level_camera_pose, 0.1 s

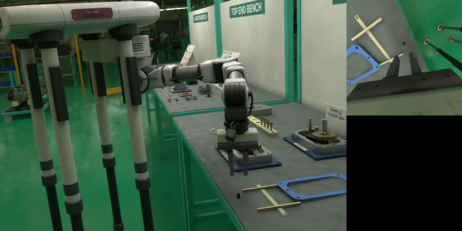R 153 412 969, 0 100 0, -99 0 12, 27. Base. Camera 1309, -2 23 97, 100 9 0
R538603492500600500401500512027 B500500500

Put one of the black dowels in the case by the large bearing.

R537609488500600500400500503024
